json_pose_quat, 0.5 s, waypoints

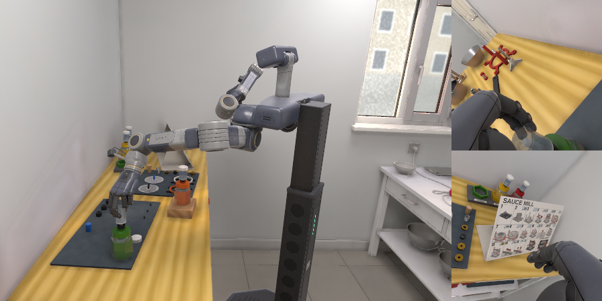R 416 -264 402, 0 0 -100, 100 0 0, 96, tips 15 -12 123, 21 106 124, 4 106 125, -13 107 122, -28 104 102. L 318 628 179, 0 0 -100, 25 -97 0, 26, tips 15 -26 124, 24 -67 125, 7 -67 125, -10 -43 56, -22 -42 51. Base. Camera -497 1353 739, 48 -83 -30, -85 -52 6
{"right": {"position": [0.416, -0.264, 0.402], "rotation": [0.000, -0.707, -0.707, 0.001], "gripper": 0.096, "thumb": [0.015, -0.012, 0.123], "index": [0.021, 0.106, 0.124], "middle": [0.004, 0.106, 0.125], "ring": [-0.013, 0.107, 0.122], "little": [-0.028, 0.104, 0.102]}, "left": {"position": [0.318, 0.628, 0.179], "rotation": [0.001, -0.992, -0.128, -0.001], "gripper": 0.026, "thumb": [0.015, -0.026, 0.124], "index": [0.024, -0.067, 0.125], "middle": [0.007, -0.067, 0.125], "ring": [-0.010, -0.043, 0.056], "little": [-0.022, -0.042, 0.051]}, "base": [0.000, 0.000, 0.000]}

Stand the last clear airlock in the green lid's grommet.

{"right": {"position": [0.416, -0.264, 0.401], "rotation": [0.000, -0.707, -0.707, 0.000]}, "left": {"position": [0.318, 0.628, 0.151], "gripper": 0.011, "thumb": [0.018, -0.056, 0.113], "index": [0.022, -0.051, 0.120], "middle": [0.006, -0.052, 0.119], "ring": [-0.010, -0.044, 0.055]}, "base": [0.000, -0.001, 0.000]}
